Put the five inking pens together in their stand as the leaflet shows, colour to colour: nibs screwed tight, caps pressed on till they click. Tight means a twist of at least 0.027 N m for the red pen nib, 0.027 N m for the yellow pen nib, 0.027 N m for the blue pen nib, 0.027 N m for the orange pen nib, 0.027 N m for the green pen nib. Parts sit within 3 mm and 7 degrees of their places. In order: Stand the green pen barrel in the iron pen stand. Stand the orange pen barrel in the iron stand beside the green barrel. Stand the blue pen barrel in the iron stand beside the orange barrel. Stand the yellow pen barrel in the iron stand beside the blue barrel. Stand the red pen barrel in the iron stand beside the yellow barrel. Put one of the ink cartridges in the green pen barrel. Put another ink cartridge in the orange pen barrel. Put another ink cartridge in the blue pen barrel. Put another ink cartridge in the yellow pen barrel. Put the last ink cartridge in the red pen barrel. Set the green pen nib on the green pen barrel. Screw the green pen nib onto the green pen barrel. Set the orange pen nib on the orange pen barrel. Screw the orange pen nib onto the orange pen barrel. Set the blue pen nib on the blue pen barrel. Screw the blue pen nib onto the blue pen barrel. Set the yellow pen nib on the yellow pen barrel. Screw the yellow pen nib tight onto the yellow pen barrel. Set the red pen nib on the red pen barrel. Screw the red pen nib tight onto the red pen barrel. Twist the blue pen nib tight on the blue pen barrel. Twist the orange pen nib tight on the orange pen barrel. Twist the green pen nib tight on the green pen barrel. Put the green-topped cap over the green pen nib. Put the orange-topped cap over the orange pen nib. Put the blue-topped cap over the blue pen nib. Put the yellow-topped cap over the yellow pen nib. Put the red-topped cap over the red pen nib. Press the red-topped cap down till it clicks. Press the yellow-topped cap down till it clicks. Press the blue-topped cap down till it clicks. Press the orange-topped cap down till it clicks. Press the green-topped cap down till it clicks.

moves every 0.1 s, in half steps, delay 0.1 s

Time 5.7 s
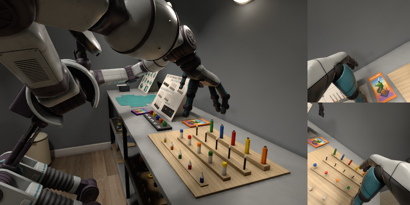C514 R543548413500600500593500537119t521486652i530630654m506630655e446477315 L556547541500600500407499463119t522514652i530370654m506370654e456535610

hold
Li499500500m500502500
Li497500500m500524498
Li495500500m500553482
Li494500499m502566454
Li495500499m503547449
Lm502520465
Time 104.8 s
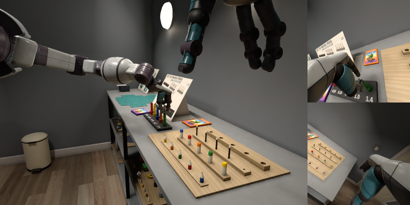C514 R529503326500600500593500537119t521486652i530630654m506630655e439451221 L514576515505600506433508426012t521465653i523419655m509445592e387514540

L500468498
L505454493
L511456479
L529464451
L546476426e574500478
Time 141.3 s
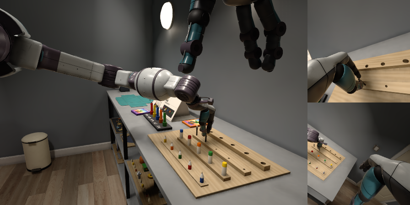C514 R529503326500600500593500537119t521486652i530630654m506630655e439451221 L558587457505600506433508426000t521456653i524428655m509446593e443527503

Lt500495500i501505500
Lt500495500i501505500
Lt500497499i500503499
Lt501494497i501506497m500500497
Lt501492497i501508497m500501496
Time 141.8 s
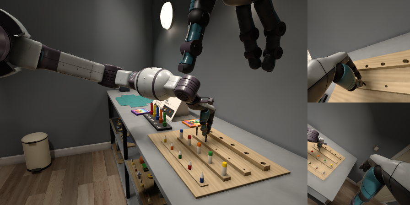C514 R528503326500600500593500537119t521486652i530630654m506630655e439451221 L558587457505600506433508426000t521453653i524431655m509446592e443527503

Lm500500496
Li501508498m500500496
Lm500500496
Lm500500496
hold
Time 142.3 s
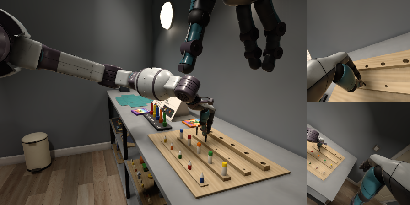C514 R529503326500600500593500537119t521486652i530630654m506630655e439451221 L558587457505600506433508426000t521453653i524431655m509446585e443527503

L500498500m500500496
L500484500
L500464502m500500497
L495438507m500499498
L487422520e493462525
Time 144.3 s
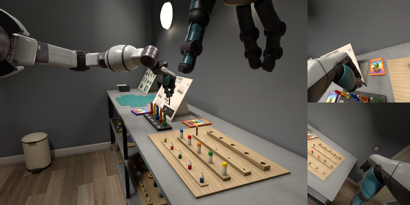C514 R529503326500600500593500537119t521486652i530630654m506630655e439451221 L518555527505600506433508426000t521453653i524431655m509444578e387506541

L439496605e415484519
L442494603e417482515
L442500601e422482512
L447504590502502500500
L458510573
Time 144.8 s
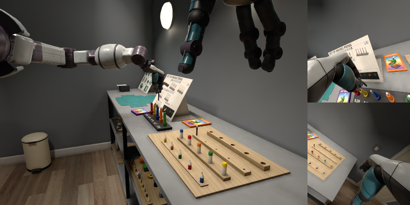C514 R528503327500600500593500537119t521486652i530630654m506630655e439451221 L504555552505600506433508426000t521453653i524431655m509444578e367502545

L473516547
L486518526
L495514509
L498512502
hold
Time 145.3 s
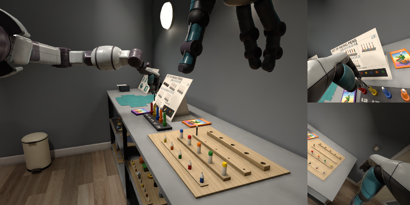C514 R529503326500600500593500537119t521486652i530630654m506630655e439451221 L500558559505600506433508426000t521453653i524431655m509444578e362503545

hold
hold
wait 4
Lt502492497
hold
hold
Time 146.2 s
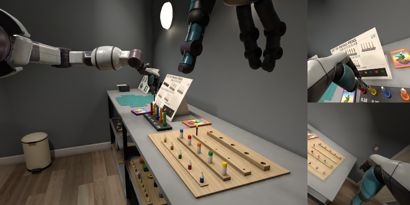C514 R529503326500600500593500537119t521486652i530630654m506630655e439451221 L500558559505600506433508426000t522453653i524431655m509444578e362503545

L500502500498500498500
L500504502499500496500
L498508502499500496500
L498510502
L500512500
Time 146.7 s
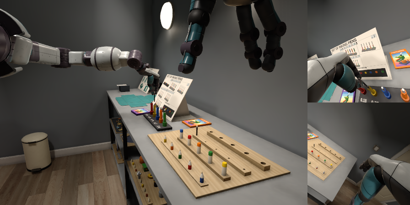C514 R529503326500600500593500537119t521486652i530630654m506630655e439451221 L500560559507600505433509426000t522453653i524431655m509444578e361503545

L500512500
L500510500
L500508500
L500508500
hold
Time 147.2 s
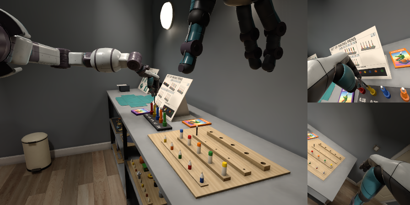C514 R529503326500600500593500537119t521486652i530630654m506630655e439451221 L500562559507600505433509426000t522453653i524431655m509444578e361504545

L500506500
L500506500
L500506500
L500506500
hold
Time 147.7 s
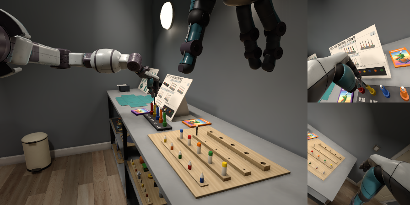C514 R529503326500600500593500537119t521486652i530630654m506630655e439451221 L500563559507600505433509426000t522453653i524431655m509444578e361504545

L500504500
L500500500
hold
hold
hold
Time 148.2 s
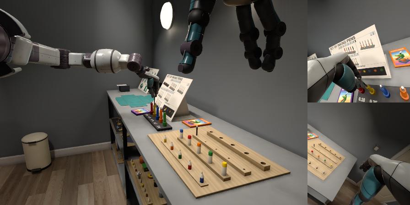C514 R529503326500600500593500537119t521486652i530630654m506630655e439451221 L499564559507600505433509426000t522453653i524431655m509444578e361504545

hold
hold
L500492500
L500484500
L500478500
L500480500
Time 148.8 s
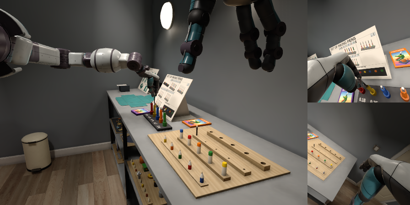C514 R529503327500600500593500537119t521486652i530630654m506630655e439451221 L499561559507600505433509426000t522453653i524431655m509444578e361504545

L500486500t501493499i501509497
hold
hold
hold
hold
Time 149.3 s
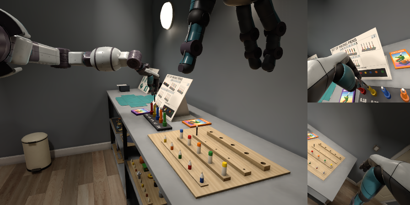C514 R529503326500600500593500537119t521486652i530630654m506630655e439451221 L499559559507600505433509426000t522453654i525432655m509444578e361503545

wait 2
L500502500500500502500
L502504500499500504500
L502508500499500504500
L502510500
L500512500500500502500
L500510500
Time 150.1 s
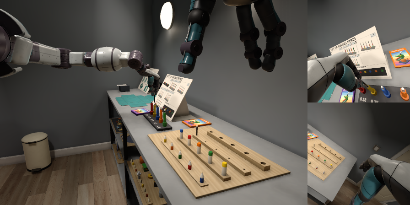C514 R529503326500600500593500537119t521486652i530630654m506630655e439451221 L500561559505600505433507426000t522453654i525432655m509444578e362504545

L500510500
L500508500
L500506500
L500506500
L500506500t502492497i501508497
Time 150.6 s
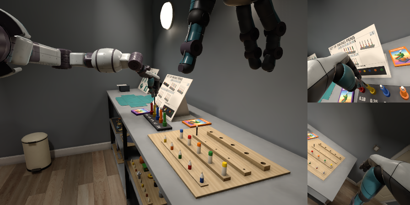C514 R529503326500600500593500537119t521486652i530630654m506630655e439451221 L500563559505600505433507426000t522453654i525432655m509444578e363504545

L500506500
L500504502
hold
hold
hold
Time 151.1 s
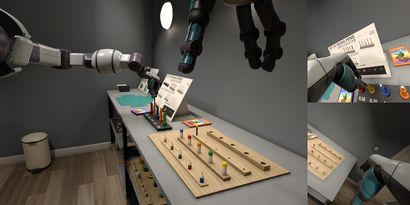C514 R529503326500600500593500537119t521486652i530630654m506630655e439451221 L500564559505600505433507426000t522454653i525432655m509444578e363505545

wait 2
L500514500
L500528500
L500544500
L500546500
L500546498
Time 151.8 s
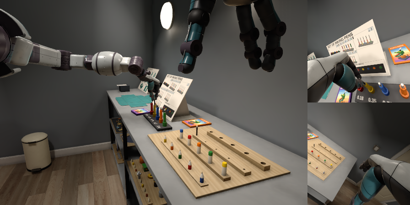C514 R529503326500600500593500537119t521486652i530630654m506630655e439451221 L500571559505600505433507426000t522454653i525432655m509444578e363507544

L500536500e504506499
L500522500e502500500
hold
hold
hold
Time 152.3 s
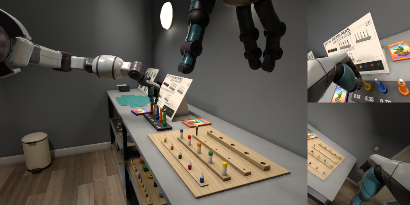C514 R529503326500600500593500537119t521486652i530630654m506630655e439451221 L500576559505600505433507426000t522453653i525432655m509444578e364508544

hold
L500502500t501496499i501504499
Lt499500500i500501500
Lt500501500i500499500
hold
Lt501501500i500499500
Li500499500
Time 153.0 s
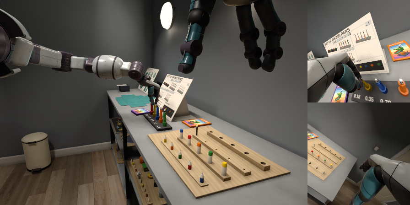C514 R529503326500600500593500537119t521486652i530630654m506630655e439451221 L500576559505600505433507426000t522455653i524430655m509444578e364508544

Lt500505500i499495500m500500501
Lt500508500i499491500m500500502
Lt500508500i499491500m500502509
Li499494500m500501506
Lm500501508
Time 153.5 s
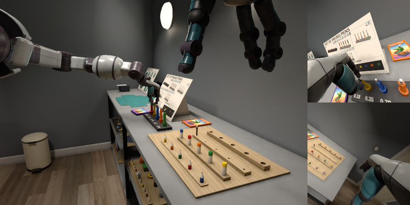C514 R529503326500600500593500537119t521486652i530630654m506630655e439451221 L500576559505600505433507426010t522463653i523421655m509446584e364508544

Lt500501500m499500507
hold
hold
Lm500500501
hold
Lm500500501
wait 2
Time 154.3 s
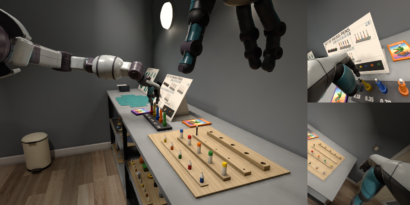C514 R529503326500600500593500537119t521486652i530630654m506630655e439451221 L500576559505600505433507426011t522465653i523419655m508446593e364508544

L500484500
L500468498
L505454491
L513454480
L531462454
L546478428e553506495
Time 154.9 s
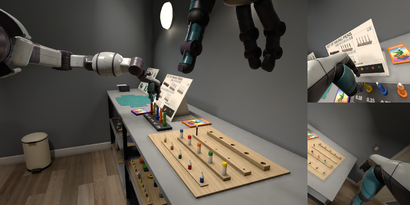C514 R528503327500600500593500537119t521486652i530630654m506630655e439451221 L501568557505600505433507426011t522465653i523419655m508446593e366506544

L559490407e570514491
L564494404e576514488
L562500403e581518485
L561502405e581518483
L559504405e582520479
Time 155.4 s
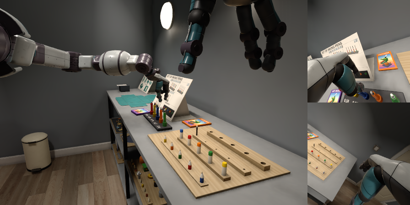C514 R529503326500600500593500537119t521486652i530630654m506630655e439451221 L516565534505600505433507426011t522465653i523419655m508446593e384510541

L562502403e584518475
L562502403500498500500e587516469
L562508403e587518465
L561510405e586518461
L559512405e584518459
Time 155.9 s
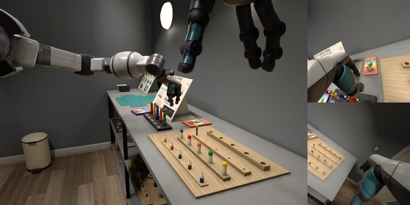C514 R529503326500600500593500537119t521486652i530630654m506630655e439451221 L531566510505600505433507426011t522465653i523419655m508446593e406515534

L561512405e585518455
L561514405e583518451
L559518407e580518446
L557522411e574518445
L546532428e559520452
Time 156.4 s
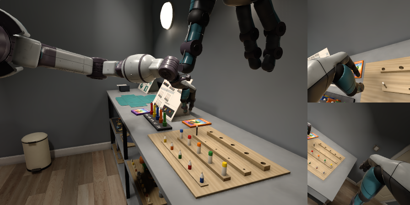C514 R529503326500600500593500537119t521486652i530630654m506630655e439451221 L546570486504600505433507426011t522465653i523419655m508446593e426519521

L534536446e542520461
L518530470e521516477
L508526487e510514489
L501518496
L500510500
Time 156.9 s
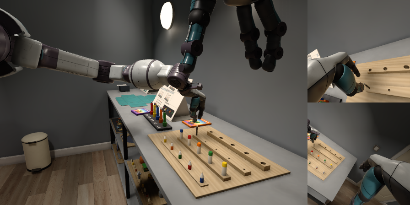C514 R529503326500600500593500537119t521486652i530630654m506630655e439451221 L552578476504600505433507426011t522465653i523419655m508446593e432523515

L502502500
hold
hold
hold
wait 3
L498514500
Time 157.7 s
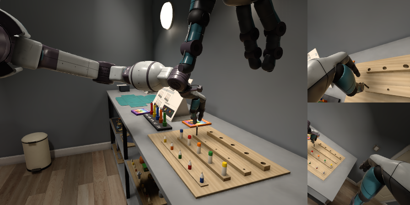C514 R529503327500600500593500537119t521486652i530630654m506630655e439451221 L552579476505600505433507426011t522465653i523419655m508446593e432523515

L498526500
L498536500
L502530500
L500528500
L500520500
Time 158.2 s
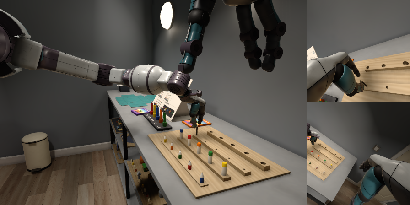C514 R529503327500600500593500537119t521486652i530630654m506630655e439451221 L552585476504600505433507426011t522465653i523419655m508446593e432527514

L500512500
hold
L500500500
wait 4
Lt499496500i500504500
Lt500495500i501506500
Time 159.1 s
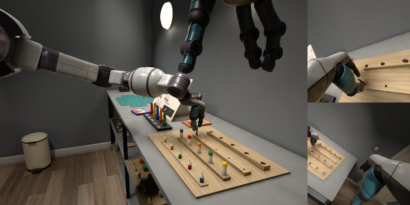C514 R529503326500600500593500537119t521486652i530630654m506630655e439451221 L552587476505600505433507426011t522465653i523420655m508446593e432528514

Lt500495500i501506500
Lt500495500i501506500
Lt500495500i501506500
Lt500495500i501506500
Lt500495500i501506500
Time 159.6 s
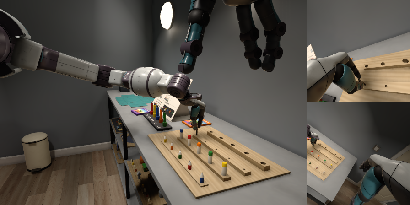C514 R529503326500600500593500537119t521486652i530630654m506630655e439451221 L552587476505600505433507426000t522457653i525429655m508446593e432528514

Lt499495500i500505500
Lt500497499i500503499m500500499
Lt501494498i501507497m500500497
Lt501492497i501509496m500501496
Lt502490496i501505497m500500496
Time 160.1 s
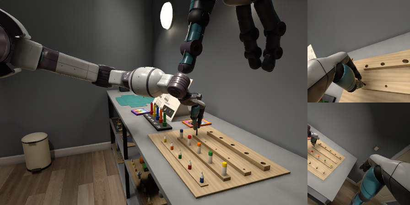C514 R528503326500600500593500537119t521486652i530630654m506630655e439451221 L552587476505600505433507426000t521457654i525435655m508446591e432528514

Lt502490497i501503498m500500496
Lt502490497m501500496
Lt501492498i501507497m501500496
hold
Lm500500496
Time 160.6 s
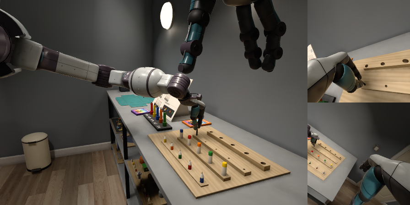C514 R529503326500600500593500537119t521486652i530630654m506630655e439451221 L552587476504600505433507426000t522454653i525432655m509446585e432528514

L500498500
L500484500t501493498m500500496e501486504
L498466502e501478506
L494444511m500499498e496470516
L485434524e485470524
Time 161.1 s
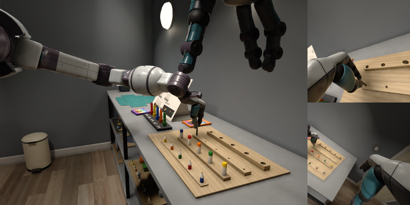C514 R529503327500600500593500537119t521486652i530630654m506630655e439451221 L552582477505600505433507426000t522454653i525432655m509446580e431524515

L471432551e464468540
L458436573e445466551
L445452591e428470557
L443460595e424472554
L442466597e420474552
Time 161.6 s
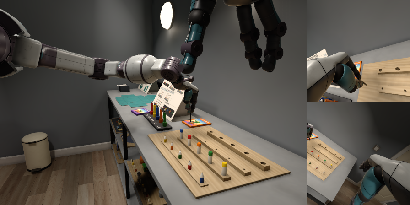C514 R529503327500600500593500537119t521486652i530630654m506630655e439451221 L542568492505600505433507426000t522454653i525432655m509445579e418516527

L443472595e419476548
L442474597e417478543
L444474597e416476539
L442480599e417478535
L442480599e417478531
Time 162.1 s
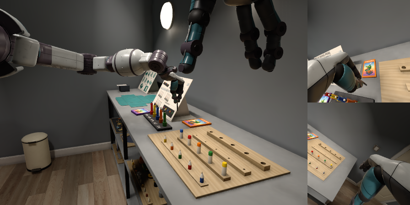C514 R529503326500600500593500537119t521486652i530630654m506630655e439451221 L528561517505600505433507426000t522454653i525432655m509445579e397511538

L440480599e418480527
L440480599e418478523
L442482599e421478520
L442486599e423480516
L442488599e423480514
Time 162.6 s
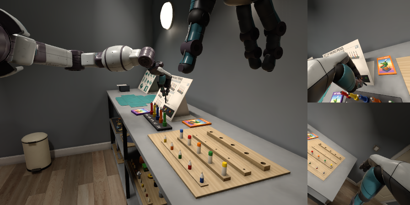C514 R528503326500600500593500537119t521486652i530630654m506630655e439451221 L514556542505600505433507426000t522454653i525432655m509445579e377505543

L440488601
L440490601
L442496597
L452508582
L463516564
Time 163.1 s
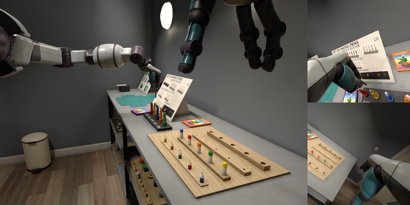C514 R528503326500600500593500537119t521486652i530630654m506630655e439451221 L499554566505600505433507426000t522454653i525432655m509445579e361502545

L479522537
L489520519
L497518504
L500512502
L500506500
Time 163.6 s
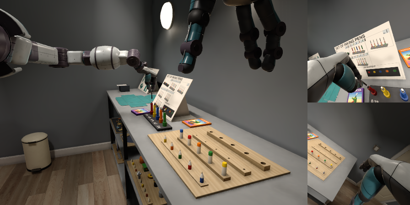C514 R529503326500600500593500537119t521486652i530630654m506630655e439451221 L495559573505600505433507426000t522454653i525432655m509445579e358503545

hold
hold
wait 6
L500502500502500502500
L502504502501500506500
L502506502501500508500
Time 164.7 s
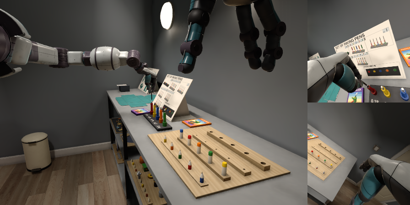C514 R528503326500600500593500537119t521486652i530630654m506630655e439451221 L495560574503600506433506426000t522454653i525432655m509445579e359503545

L502510502e508494501
L500512500
L500512500
L500508500
L500510500
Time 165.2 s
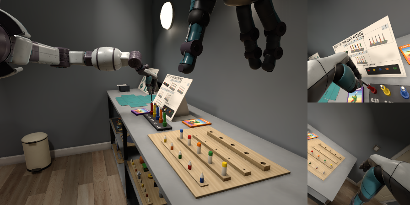C514 R528503326500600500593500537119t521486652i530630654m506630655e439451221 L495562574501600506433505426000t522454653i525432655m509445579e361502545

L500508500
L500506500
L500504500
L500504500
L500506500
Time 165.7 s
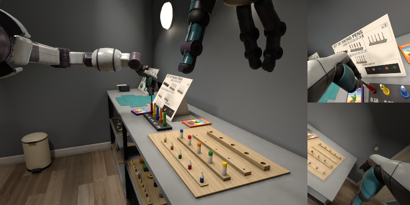C514 R529503326500600500593500537119t521486652i530630654m506630655e439451221 L495563574501600506433505426000t522454653i525432655m509445579e361503545

L500506500
L500506500
hold
hold
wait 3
L500512500
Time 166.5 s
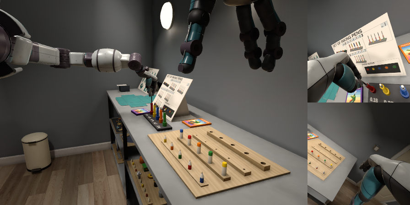C514 R529503326500600500593500537119t521486652i530630654m506630655e439451221 L495565574501600506433505426000t522454653i525432655m509445579e361503545

L500528500
L500542500
L500548500
L500544500
L500536500
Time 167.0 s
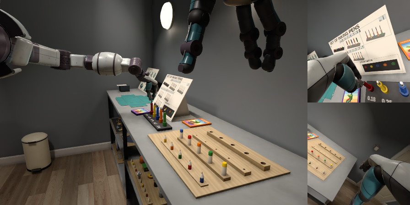C514 R529503327500600500593500537119t521486652i530630654m506630655e439451221 L495574574500600506433505426000t522454653i525432655m509445579e361506545

L500520500
L500508500
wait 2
Lt501497499i501504499
Lt500501500i500501500
Li500499500
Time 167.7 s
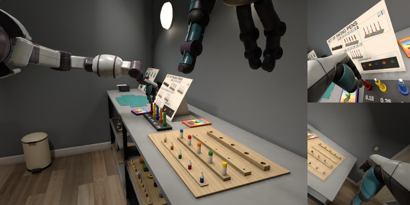C514 R529503326500600500593500537119t521486652i530630654m506630655e439451221 L495576574501600506433505426000t522455653i525431655m509445579e361507545

hold
Lt500501500i500499500
Li500499500
Lt500505500i499494500m500500501
Lt500509500i498490500m500502504
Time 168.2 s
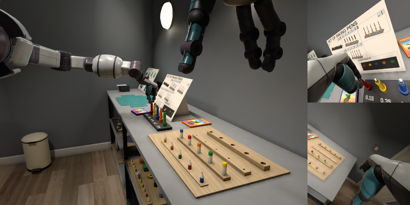C514 R529503326500600500593500537119t521486652i530630654m506630655e439451221 L495576574501600506433505426000t521457653i524429655m509445579e361507545

Lt500510500i498489500m500501509
Lt500506500m500501506
hold
Li500499500m499500503
hold
Lm500500503
